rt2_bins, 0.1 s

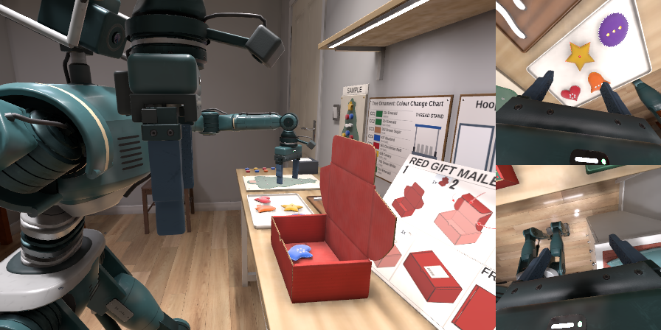R 257 -373 311, 0 0 -100, 0 -100 0, 110. L 567 338 123, -1 1 -100, -77 -64 0, 89. Base. Camera 290 -640 398, 13 97 -22, 99 -13 -1

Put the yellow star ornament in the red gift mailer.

0 128 128 128 128 128 128 0 130 125 118 128 128 125 49 128 128 128
